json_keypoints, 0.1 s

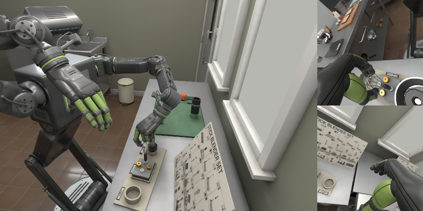R 391 -245 443, 0 0 -100, 100 0 0, 96, tips 15 -12 123, 21 106 124, 4 106 125, -13 107 122, -28 104 102. L 434 -3 178, 1 -3 -100, 61 79 -2, 32, tips 15 -22 124, 24 -69 125, 7 -70 125, -10 -43 56, -22 -42 51. Base. Camera 709 -552 721, -32 80 -51, 92 39 3
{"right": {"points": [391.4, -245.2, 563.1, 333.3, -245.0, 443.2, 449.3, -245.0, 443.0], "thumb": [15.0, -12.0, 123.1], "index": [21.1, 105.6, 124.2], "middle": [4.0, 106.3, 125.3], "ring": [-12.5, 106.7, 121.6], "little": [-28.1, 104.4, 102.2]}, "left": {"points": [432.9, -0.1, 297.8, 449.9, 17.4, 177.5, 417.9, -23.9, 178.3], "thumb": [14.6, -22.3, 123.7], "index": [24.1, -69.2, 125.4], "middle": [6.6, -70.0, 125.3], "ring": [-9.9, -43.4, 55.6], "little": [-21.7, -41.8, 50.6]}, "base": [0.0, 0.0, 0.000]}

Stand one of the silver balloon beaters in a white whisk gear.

{"right": {"points": [392.1, -245.0, 562.9, 333.8, -244.9, 443.0, 449.8, -244.9, 442.8]}, "left": {"points": [433.1, -0.8, 293.8, 445.6, 11.1, 173.6, 422.5, -18.6, 174.1], "thumb": [16.6, -34.3, 121.7], "index": [23.1, -62.2, 124.4], "middle": [6.6, -64.0, 123.4], "ring": [-10.0, -42.9, 55.7], "little": [-20.9, -41.0, 51.2]}}
